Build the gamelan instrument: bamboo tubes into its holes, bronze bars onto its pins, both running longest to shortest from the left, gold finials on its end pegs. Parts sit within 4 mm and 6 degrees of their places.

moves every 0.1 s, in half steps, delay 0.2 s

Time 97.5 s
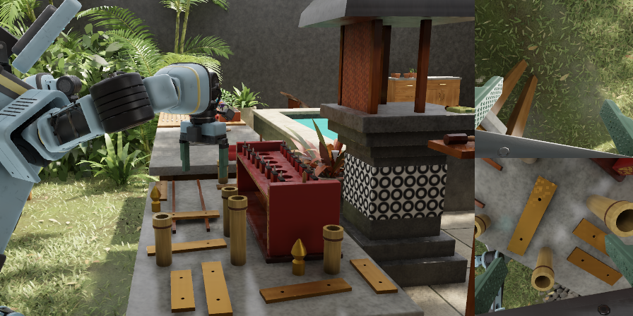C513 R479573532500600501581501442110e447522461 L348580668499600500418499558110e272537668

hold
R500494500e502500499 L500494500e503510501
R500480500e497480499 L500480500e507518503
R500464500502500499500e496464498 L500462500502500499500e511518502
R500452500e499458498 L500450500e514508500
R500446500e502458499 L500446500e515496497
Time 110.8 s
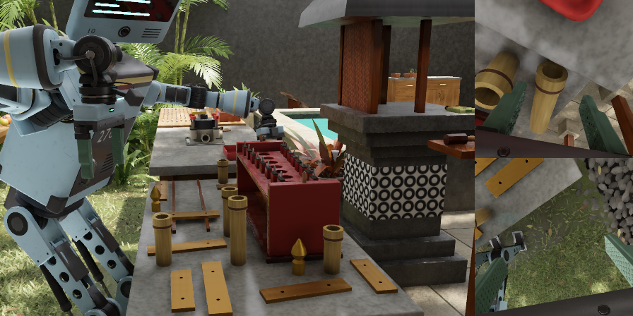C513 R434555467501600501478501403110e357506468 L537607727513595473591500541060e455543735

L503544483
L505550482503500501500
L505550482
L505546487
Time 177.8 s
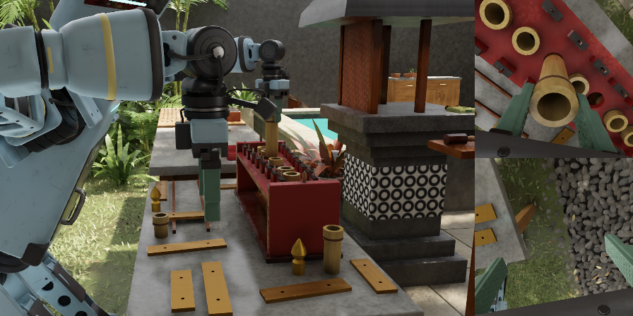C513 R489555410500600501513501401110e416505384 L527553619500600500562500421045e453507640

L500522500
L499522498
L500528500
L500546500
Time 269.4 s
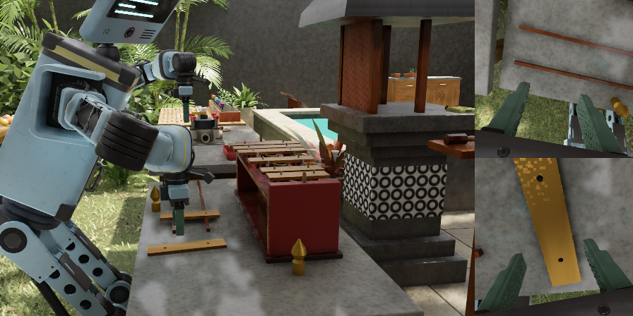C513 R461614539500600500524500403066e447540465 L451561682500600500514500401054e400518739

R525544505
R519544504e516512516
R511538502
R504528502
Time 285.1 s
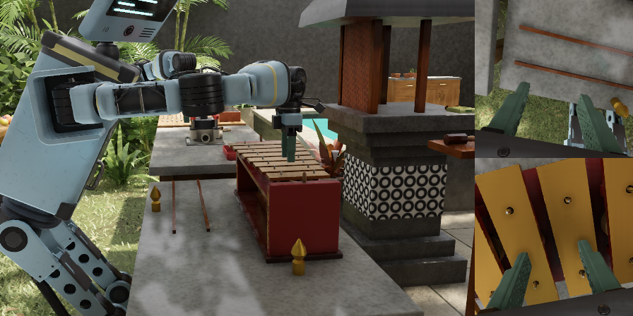C513 R535570559500600500514499401054e479522508 L451561682500600500514500401054e400518739

R503486398
R503482398
R502488397
R503486398
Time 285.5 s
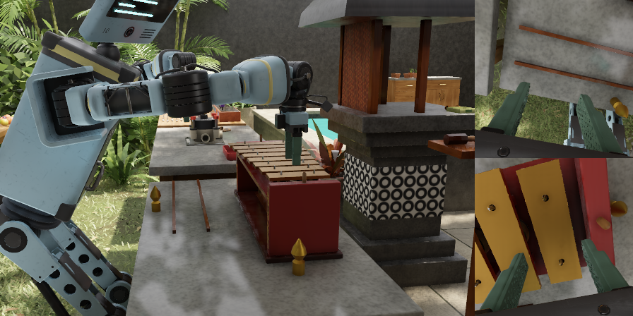C513 R536567537501600500514500401062e473520493 L451561682500600500514500401054e400518739

R504486400
R504494407500500500500e474498467
R501504421e479498473
R502528443e484508480
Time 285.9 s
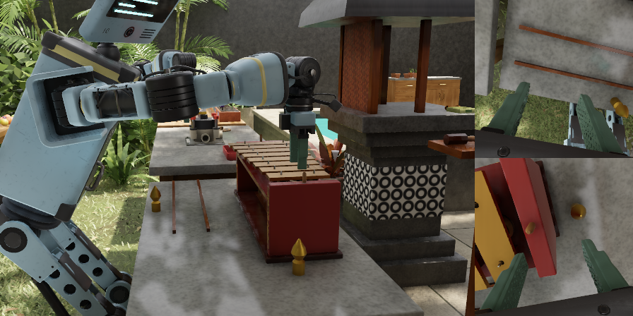C513 R536564517500600500514500401062e467521483 L451561682500600500514500401054e400518739

R502562464
R499590481
R498598494
R499598498
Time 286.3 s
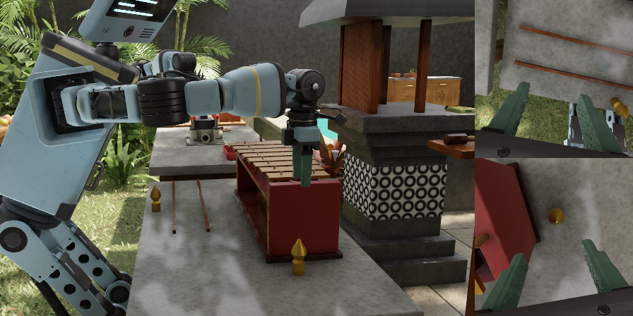C513 R536574503500600500514500401062e463523478 L451561682500600500514500401054e400518739

R500592500
R501576502e499524503
R500552500e502514503
R500528500e501508502
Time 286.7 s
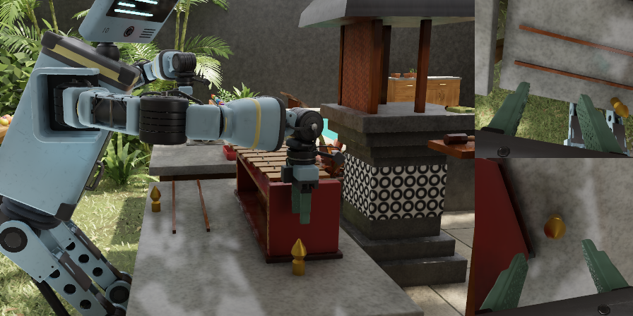C513 R536592503500600500514500401062e463532478 L451561682500600500514500401054e400518739

hold
hold
hold
hold
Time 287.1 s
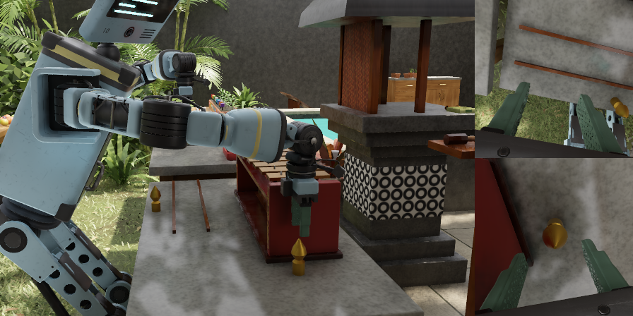C513 R536600503500600500514500401062e463534478 L451561682500600500514500401054e400518739

R499514498
R499528498
R499546498
R499556498
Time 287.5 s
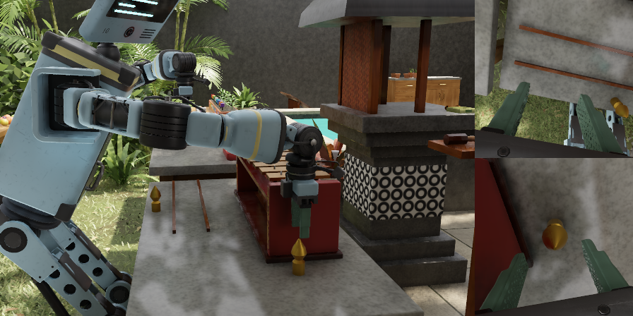C513 R536602502500600500514500401062e463534478 L451561682500600500514500401054e400518739

R499556498
R500548500
R500536500
R500522500
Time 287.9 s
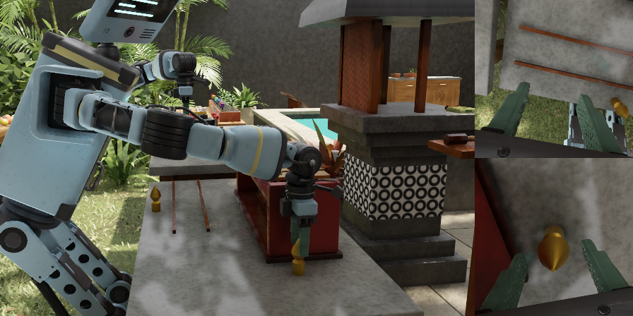C513 R536613502500600500514500401062e464539480 L451561682500600500514500401054e400518739

R500510500
hold
R500500500
R500500500500500500460
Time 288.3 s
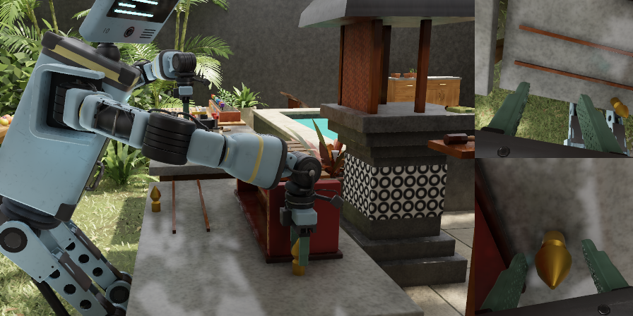C513 R536618502500600500514500401062e464542481 L451561682500600500514500401054e400518739

R500500500500500500460
R500500500500500500460
R500500500500500500462
R500496500
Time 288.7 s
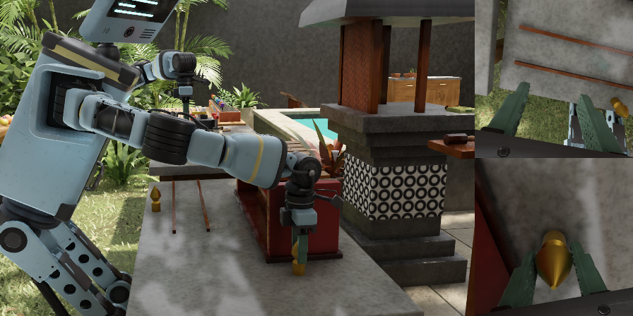C513 R536618502500600500514500401036e464542481 L451561682500600500514500401054e400518739

R500484500
R501466502
R501438502e496468491
R500414500e494458487
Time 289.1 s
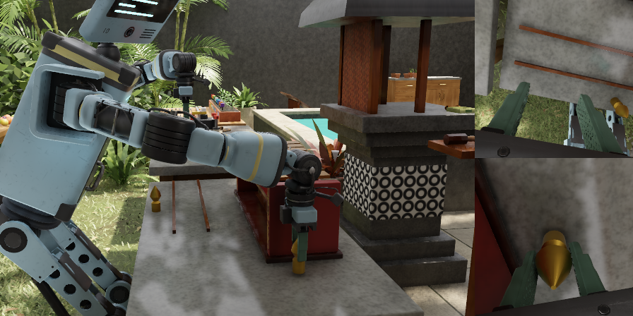C513 R536615502500600500514500401035e464541480 L451561682500600500514500401054e400518739

R500398500e491456487
R501394502e498460494
R502390506e499456498
R502392511
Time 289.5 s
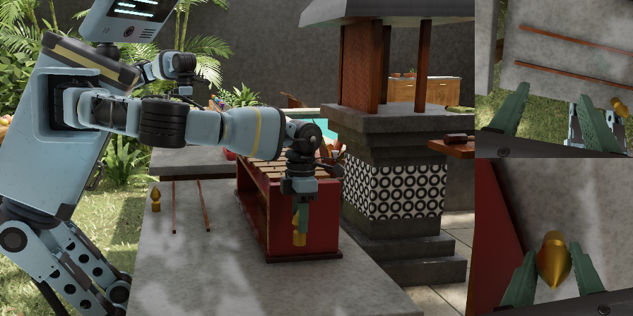C513 R536599502501600500514500401035e463533478 L451561682500600500514500401054e400518739

R505392518
R508398526
R512406543
R515420557
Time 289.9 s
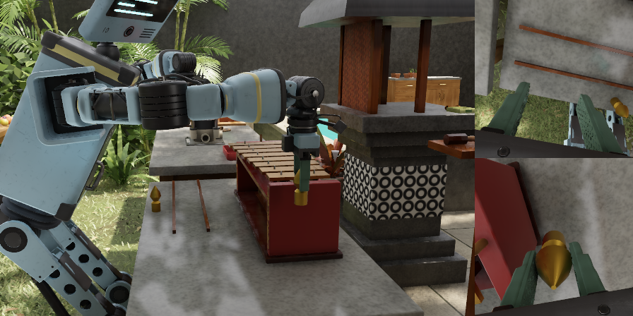C513 R537572506500600500514500401035e463524478 L451561682500600500514500401054e400518739

R518440568e531466549
R518460568
R514480551
R506496530
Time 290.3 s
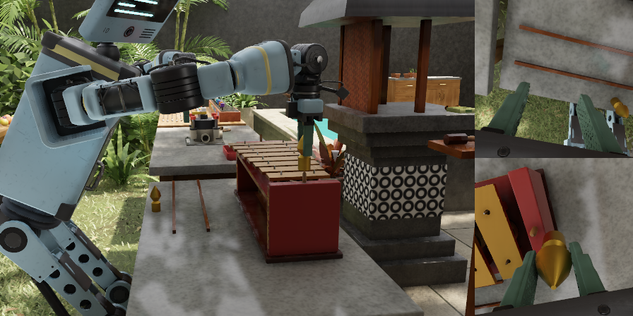C513 R540556518500600500514500401035e469517487 L451561682500600500514500401054e400518739

R502504511
R501502502
hold
hold
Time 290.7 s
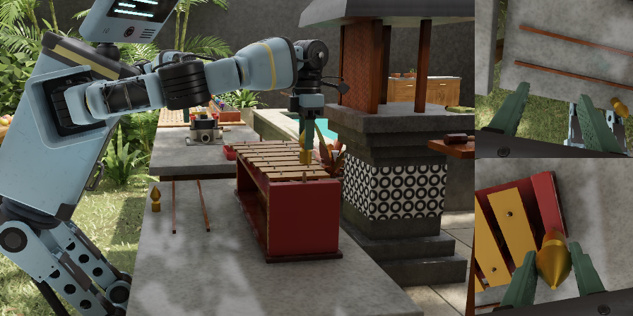C513 R541555524500600500514500401035e472515492 L451561682500600500514500401054e400518739

R498512501
R497524502
R496526501
R498520501
R500520500
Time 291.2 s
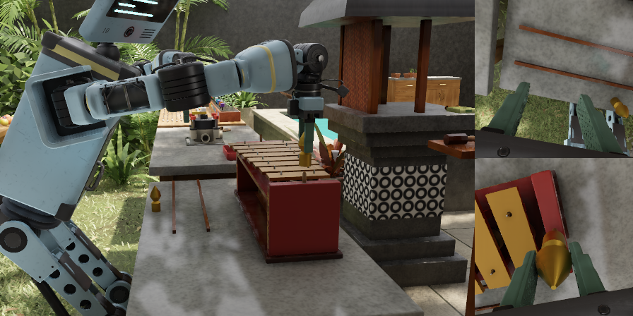C513 R541557524500600500514500401035e472517492 L451561682500600500514500401054e400518739

R500520500
R500520500
R500522500
R500532500
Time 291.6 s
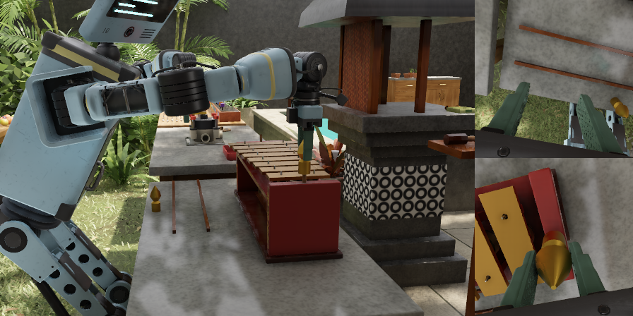C513 R541562524500600500514500401035e472519491 L451561682500600500514500401054e400518739

R498538501
R498538501
R500534500
hold
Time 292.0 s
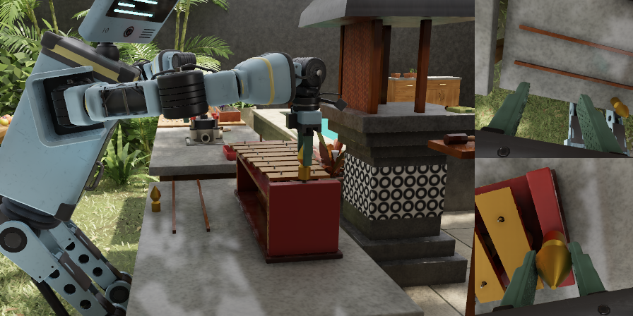C513 R541565524501600500514500401035e471521490 L451561682500600500514500401054e400518739

R498520501
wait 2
R498512501
R498504501501500502513e499496498
R498502501e500492500
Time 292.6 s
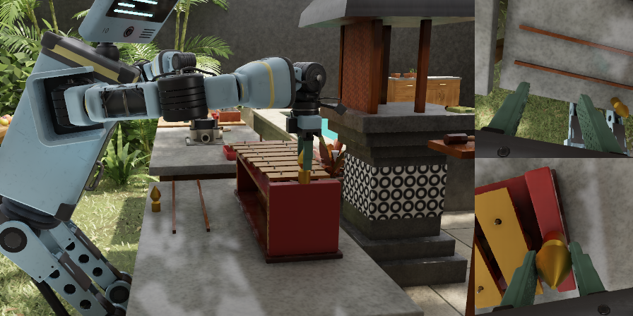C513 R541567524501600500514500401035e471522490 L451561682500600500514500401054e400518739

hold
hold
R500496500
R500486500 L503500493
